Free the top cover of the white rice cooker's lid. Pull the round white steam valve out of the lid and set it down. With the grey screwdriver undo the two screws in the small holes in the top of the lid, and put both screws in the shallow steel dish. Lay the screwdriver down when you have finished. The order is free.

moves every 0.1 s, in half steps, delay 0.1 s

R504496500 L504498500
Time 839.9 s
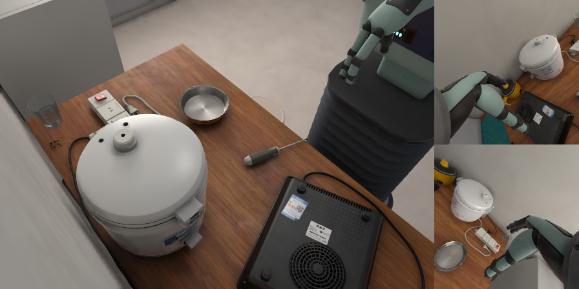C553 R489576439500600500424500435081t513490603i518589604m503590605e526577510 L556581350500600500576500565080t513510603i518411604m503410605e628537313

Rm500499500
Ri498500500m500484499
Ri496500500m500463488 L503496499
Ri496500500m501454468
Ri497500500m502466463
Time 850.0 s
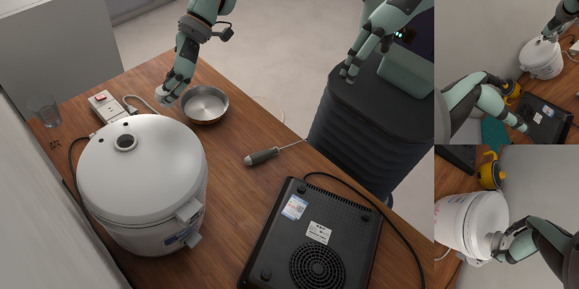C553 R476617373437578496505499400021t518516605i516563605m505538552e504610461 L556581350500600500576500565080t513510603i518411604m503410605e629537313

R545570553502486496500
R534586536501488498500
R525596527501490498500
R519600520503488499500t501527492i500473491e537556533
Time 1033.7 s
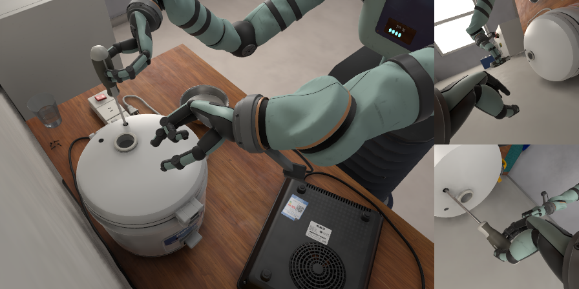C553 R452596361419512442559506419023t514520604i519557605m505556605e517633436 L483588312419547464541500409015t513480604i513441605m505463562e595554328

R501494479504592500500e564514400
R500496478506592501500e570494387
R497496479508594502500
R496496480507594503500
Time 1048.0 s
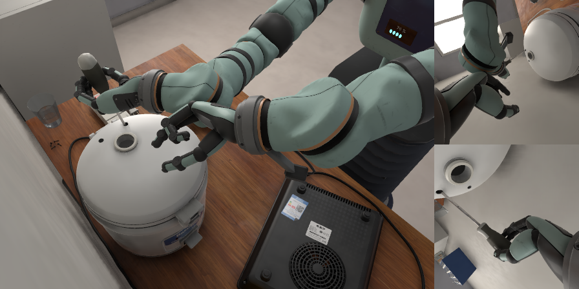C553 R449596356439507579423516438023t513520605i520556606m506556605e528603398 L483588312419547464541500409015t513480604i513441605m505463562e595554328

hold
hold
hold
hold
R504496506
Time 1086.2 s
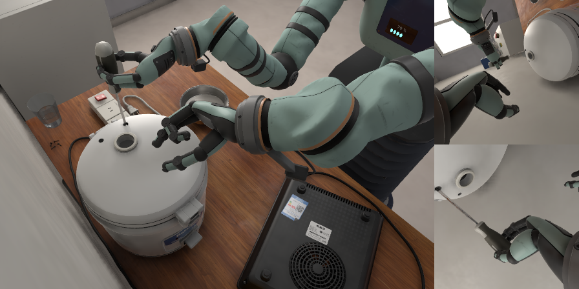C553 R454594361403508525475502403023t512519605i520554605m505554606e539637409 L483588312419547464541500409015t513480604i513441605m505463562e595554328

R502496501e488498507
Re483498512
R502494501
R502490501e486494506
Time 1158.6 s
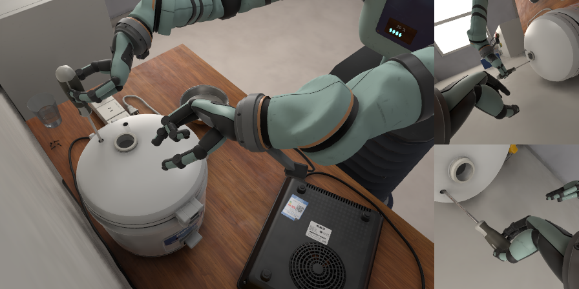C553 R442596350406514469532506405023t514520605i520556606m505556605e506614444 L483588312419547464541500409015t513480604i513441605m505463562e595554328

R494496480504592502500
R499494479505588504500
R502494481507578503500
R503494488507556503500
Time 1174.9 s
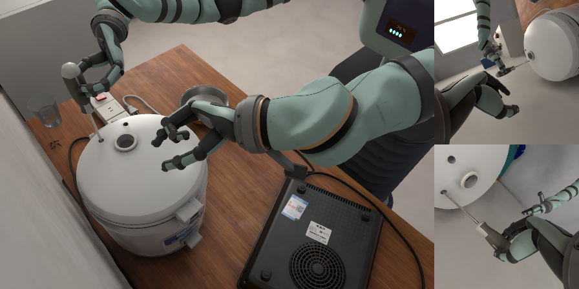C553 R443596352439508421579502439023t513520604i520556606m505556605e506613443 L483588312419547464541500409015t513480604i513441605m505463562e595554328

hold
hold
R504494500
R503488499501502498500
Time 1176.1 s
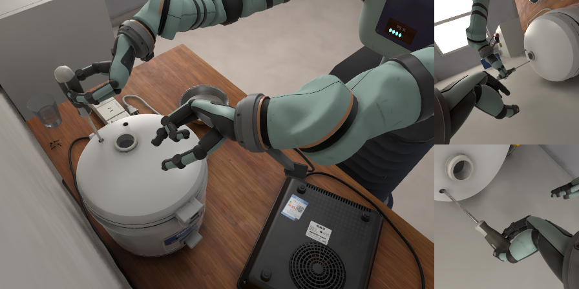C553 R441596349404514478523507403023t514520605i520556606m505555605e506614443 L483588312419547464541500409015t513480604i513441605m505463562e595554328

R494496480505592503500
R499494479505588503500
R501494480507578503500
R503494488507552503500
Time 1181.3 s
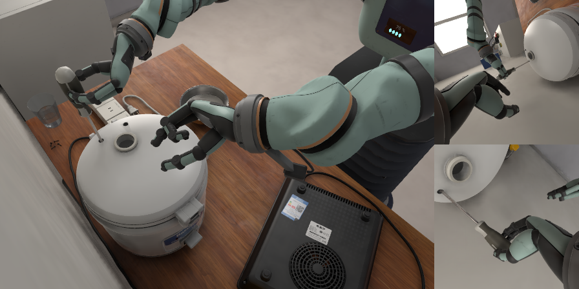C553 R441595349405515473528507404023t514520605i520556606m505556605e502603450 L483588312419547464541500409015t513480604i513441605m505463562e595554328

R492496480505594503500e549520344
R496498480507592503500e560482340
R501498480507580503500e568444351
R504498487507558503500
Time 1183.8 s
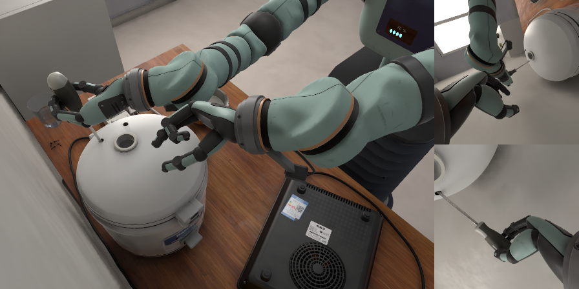C553 R440597346415511552449511415023t512520604i520556606m505556605e524606403 L483588312419547464541500409015t513480604i513441605m505463562e595554328

R510500516495464502500
R507500517495464502500
R508502515496464503500t505518495
R509502513496464503500
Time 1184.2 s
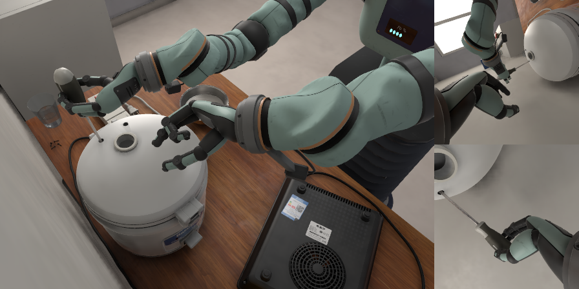C553 R441596349405511528473506404023t512520604i520556606m505556605e519619415 L483588312419547464541500409015t513480604i513441605m505463562e595554328

R509502513497462501500
R506502514497462501500
R506504514496462503500
R505504513496462503500
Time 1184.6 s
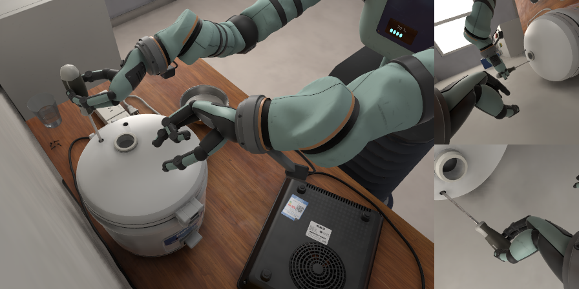C553 R443596350400510500500503400023t513520604i520556606m505556605e515625428 L483588312419547464541500409015t513480604i513441605m505463562e595554328

R502502510497462501500
R501502507500462500500
R499502506501462498500
R499502506501462498500
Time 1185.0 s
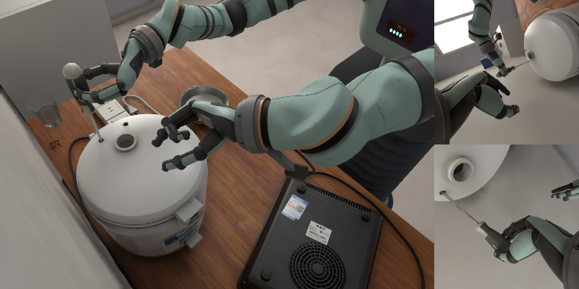C553 R444596351404508473528502404023t513520604i520556606m505556605e509622442 L483588312419547464541500409015t513480604i513441605m505463562e595554328

R499502506501462498500
R498502508501462498500
R496502509501462498500
R496500509501464498500
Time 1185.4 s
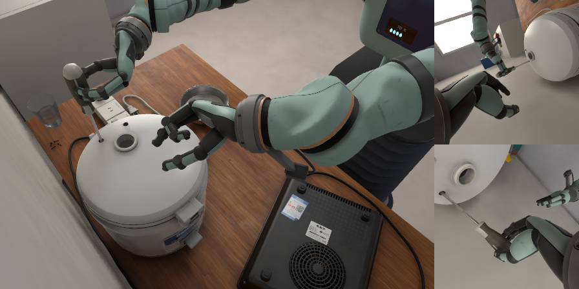C553 R443596352415509448553502415023t513520604i520556606m505556605e504610454 L483588312419547464541500409015t513480604i513441605m505463562e595554328

R498500504500462500500
R499500502500460500500
R499500502500462500500
R501500503500468500500
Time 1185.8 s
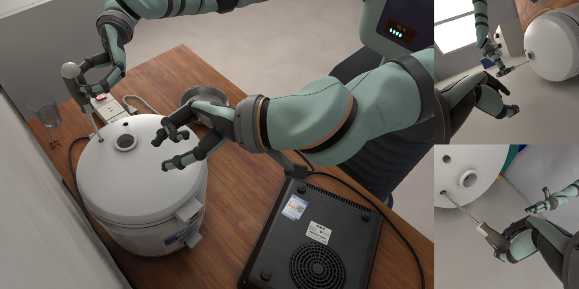C553 R443596352433509426574502433023t513520604i520556606m505556605e504610450 L483588312419547464541500409015t513480604i513441605m505463562e595554328

R504500502500480500500
R504498502
hold
hold
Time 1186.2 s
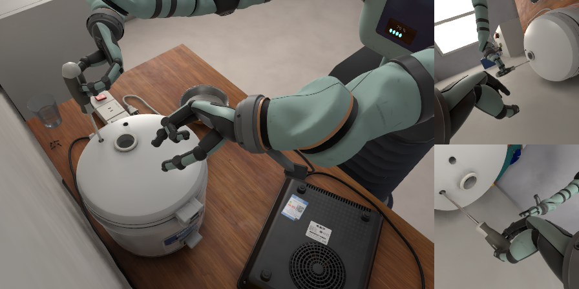C553 R443596353442509419582502442023t513520605i520556606m505556605e504608444 L483588312419547464541500409015t513480604i513441605m505463562e595554328

R503492499
R503488499502504501500
R504488495503524499500
R506492492504544497500
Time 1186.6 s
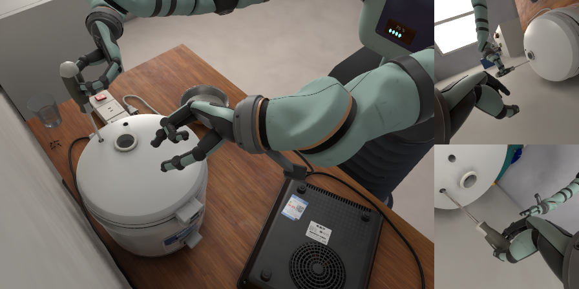C553 R442595352439510421579502439023t515520605i520556606m505555605e504607445 L482588312419547464541500409015t513480604i513441605m505463562e595554328

R507492490504550497500t501518495
R507494490504546497500
R507494490504544500500
R508496488504544500500
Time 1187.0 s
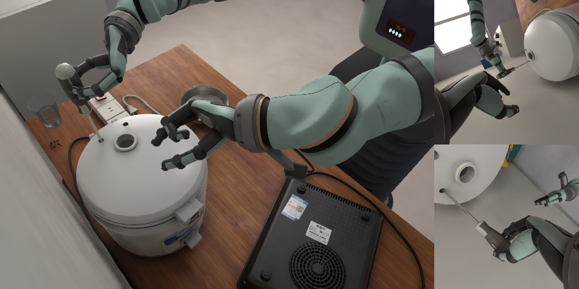C553 R442595351416514448553504415023t515520605i520556606m505555605e502604453 L483588312419547464541500409015t513480604i513441605m505463562e596554328

R504496482504554500500
R499494479504572502500
R493494481504586502500
R492494480505592503500
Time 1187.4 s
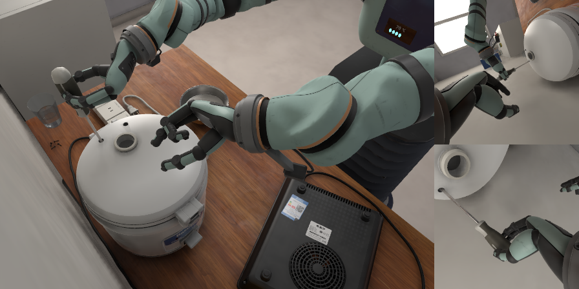C553 R440595349401515492510508401023t514520605i520556606m505556605e504609442 L483588312419547464541500409015t513480604i513441605m505463562e595554328

R497494479507588503500
R501496480507576503500
R503496488507554503500
R506494496504526502500
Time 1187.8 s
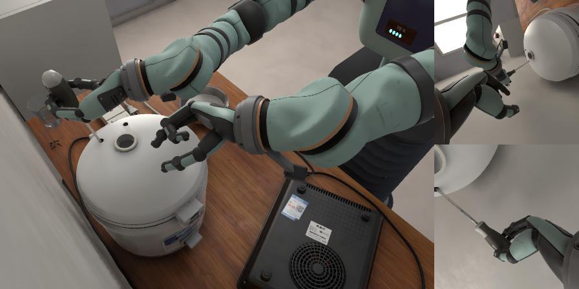C553 R438595346414512549452512413023t513520604i520556606m506556605e516604411 L483588312419547464541500409015t513480604i513441605m505463562e595554328

R505496503
R503504504500502500500
R503506504
hold
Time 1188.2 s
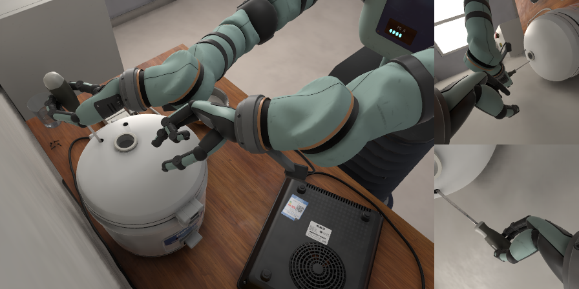C553 R438596346417511555446513417023t513520604i520556606m506556605e521599404 L483588312419547464541500409015t513480604i513441605m505463562e596554328

hold
hold
R505498504
hold
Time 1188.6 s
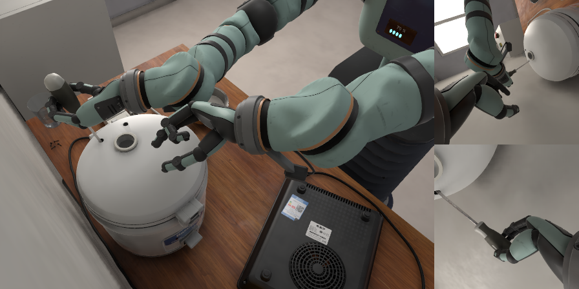C553 R438596346417511555446513417023t513520604i520556606m506556605e521600404 L483588312419547464541500409015t513480604i513441605m505463562e595554328

hold
hold
R504496502e511500487
Re518508482
Re519510483
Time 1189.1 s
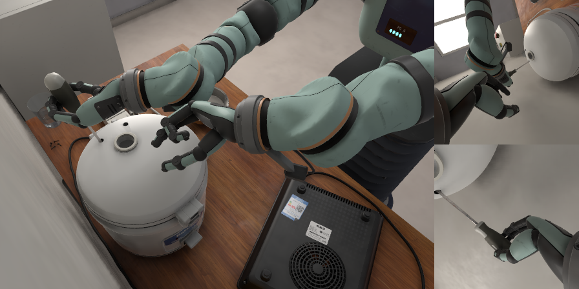C553 R438596346418511556446513417023t513520604i520556606m506556605e521600404 L483588312419547464541500409015t513480604i513441605m505463562e595554328

Re518508482
hold
hold
hold
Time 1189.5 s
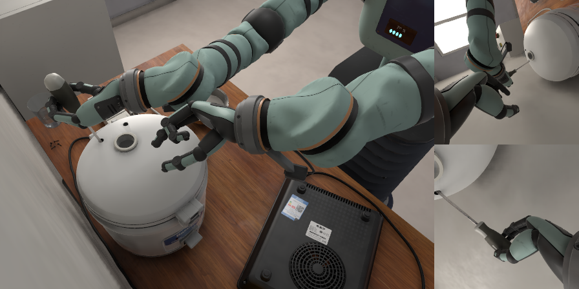C553 R438596346418511555446513417023t513520604i520556606m506556605e524603401 L483588312419547464541500409015t513480604i513441605m505463562e595554328

R505498504499500502500
R507500508498500504500
R510500511496490503500
R512500512495474502500
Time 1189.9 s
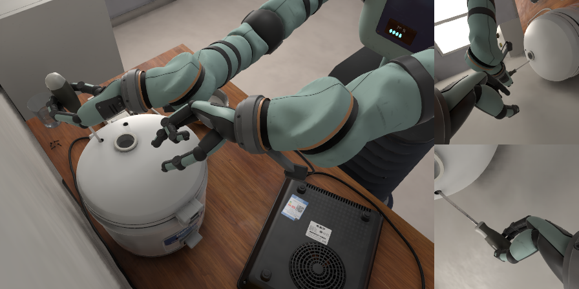C553 R439597346417510555446512417023t513520604i520556606m505556605e524605402 L483588312419547464541500409015t513480604i513441605m505463562e595554328

R510502516495466502500
R509502518495464502500
R508502515495464502500
R508502515495464502500
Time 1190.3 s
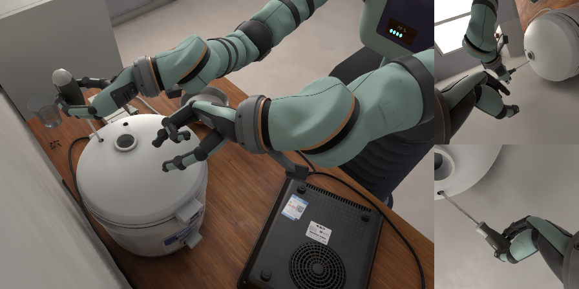C553 R441596348407511534466508406023t512520604i520556606m505556605e520618413 L483588312419547464541500409015t513480604i513441605m505463562e595554328

R508502515495464502500
R506502514497462501500
R506504514497462501500
R506504514496464503500
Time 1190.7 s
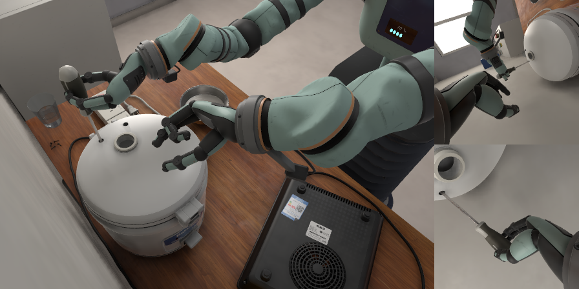C553 R443596350401510507493504400023t512520604i520556606m505556605e516625426 L483588312419547464541500409015t513480604i513441605m505463562e595554328

R504502511499462502500
R500502509500462500500
R498502508500462500500
R499502506500462500500
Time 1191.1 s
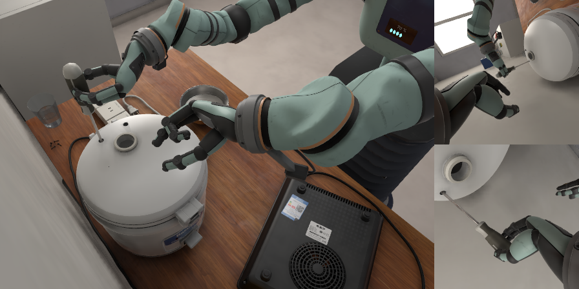C553 R444596351402508480520502402023t513520604i520556606m505556605e510623440 L483588312419547464541500409015t513480604i513441605m505463562e595554328

R499502506501462498500
R498502508501462498500
R497502510501462498500
R496502509503462499500
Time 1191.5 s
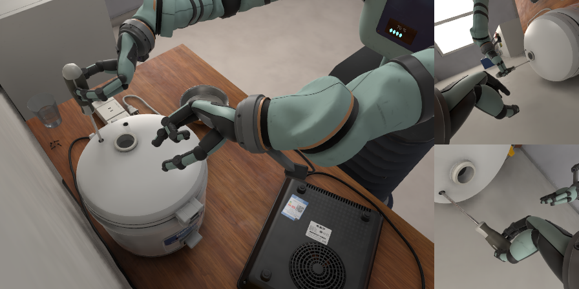C553 R444596351412508454547502412023t512520604i520556606m505556605e504613452 L483588312419547464541500409015t513480604i513441605m505463562e595554328

R497502505503462499500t505517495
R500502504500462500500
R498502504500462500500
R499500502500462500500
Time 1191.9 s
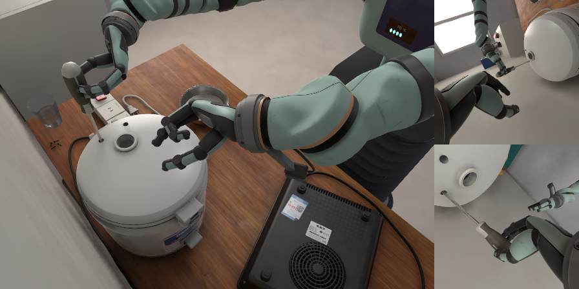C553 R443596353428508431569502428023t513520604i520556606m505556605e504611451 L483588312419547464541500409015t513480604i513441605m505463562e595554328

R502500501500472500500
hold
hold
R504494502
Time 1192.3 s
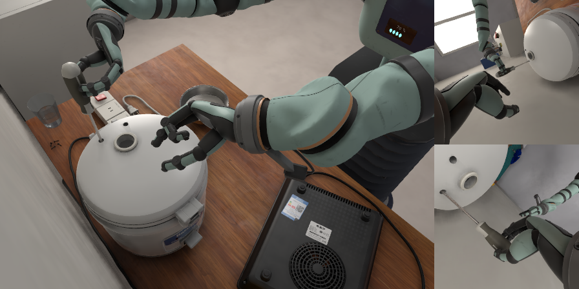C553 R443596352442508419582502442023t513520604i520556606m505556605e504608444 L483588312419547464541500409015t513480604i513441605m505463562e595554328

R502488501503504499500
R503490495504524497500
R504492491504544497500
R507492490505550498500t501517495
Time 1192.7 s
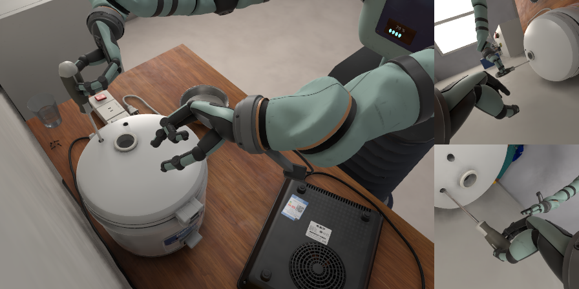C553 R442595352436510424577502436023t515520604i520556606m505555605e504608447 L482588312419547464541500409015t513480604i513441605m505463562e595554328

R509494491505548498500
R507496490503546499500
R507496486504546500500
R505496480506558501500
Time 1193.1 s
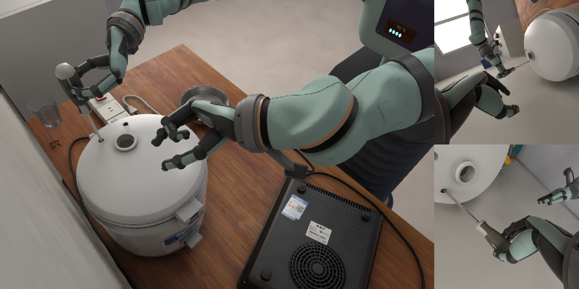C553 R441595351413514453548504412023t515520604i520556606m505555605e502602454 L483588312419547464541500409015t513480604i513441605m505463562e595554328

R498496481504576502500
R492496480504588502500
R493496479505592503500
R499494479506586505500
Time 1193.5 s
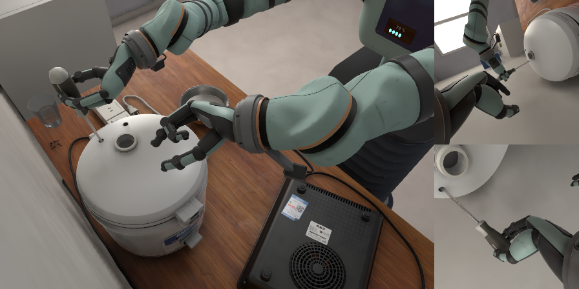C553 R439596348401515504498508400023t514520604i520556606m505555605e507611433 L483588312419547464541500409015t513480604i513441605m505463562e595554328

R501494480507574503500
R503494488507550503500
hold
R505500503500504500500
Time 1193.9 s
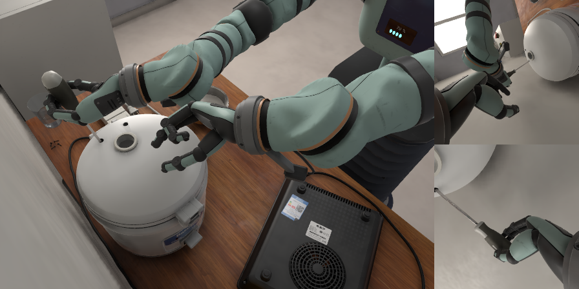C553 R438595346416511554448513416023t513520604i520555605m506556605e520600406 L483588312419547464541500409015t513480604i513441605m505463562e595554328

R502506505
R502506505
hold
hold
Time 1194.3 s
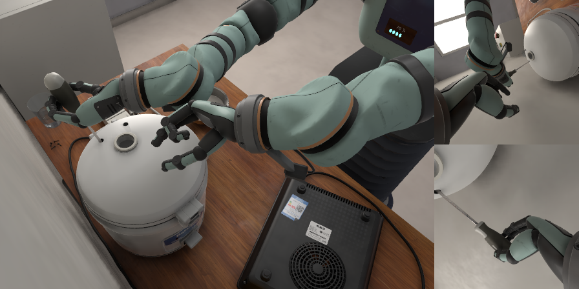C553 R438597346417511555446513417023t513520604i520555605m506556605e521600404 L483588312419547464541500409015t513480604i513441605m505463562e596554328

hold
R504498502e511498487
Re518506482
R505498503500500500500e520512481
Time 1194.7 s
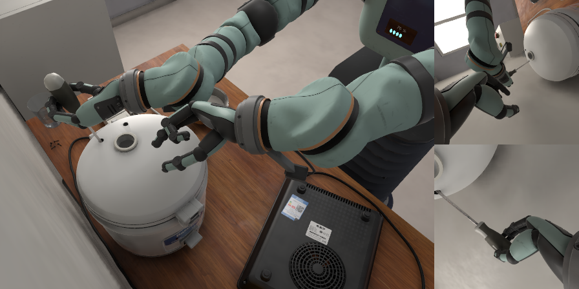C553 R438597346417511555446513417023t513520604i520555605m506556605e521600404 L483588312419547464541500409015t513480604i513441605m505463562e595554328

Re519508480
Re518504482
hold
hold
